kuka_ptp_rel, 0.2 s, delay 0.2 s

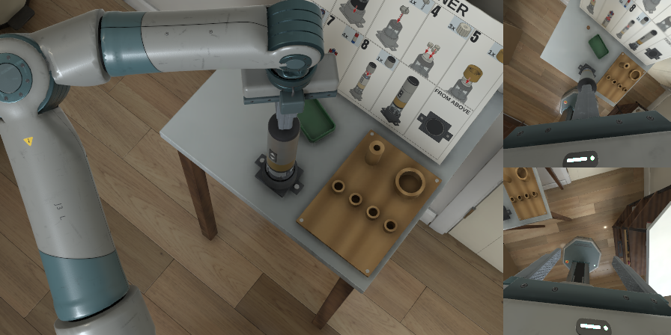R joints 126 20 -80 109 -50 98 -84, 398 -20 330, 0 0 -100, 0 -100 0, 128. L joints -12 119 27 108 120 -93 94, 459 474 257, 0 0 -100, 91 -42 0, 0. Torso joints 619. Camera 202 125 1253, 16 29 -94, 87 -50 -1

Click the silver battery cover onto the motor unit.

R: PTP_REL {A1 0.01, A2 0.05, A3 0.02, A4 0.07, A5 0.01, A6 -0.02, A7 0.02}
L: PTP_REL {A1 1.28, A2 0.35, A3 0.30, A4 0.15, A5 1.01, A6 -1.12, A7 0.40}
L: GRIP(0.1)
